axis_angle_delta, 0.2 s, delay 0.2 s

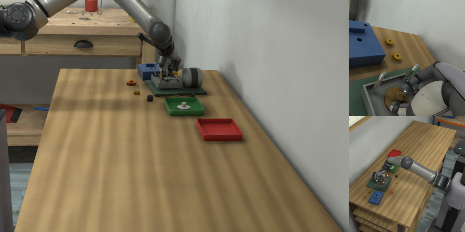R 168 -634 53, 21 21 -96, 70 -71 0, 13, tips 13 21 104, 13 57 106, 5 37 62, -8 34 55. Base. Camera -1640 -605 549, 94 -4 -34, -2 -100 4

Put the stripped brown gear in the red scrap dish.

position: 0.0 0.0 0.0; gripper: 0.5; thumb: 0.0 0.5 0.0; index: 0.0 -0.6 0.0; middle: 0.0 0.0 0.0; ring: 0.0 0.0 0.0
base: 0.0 0.0 0.0
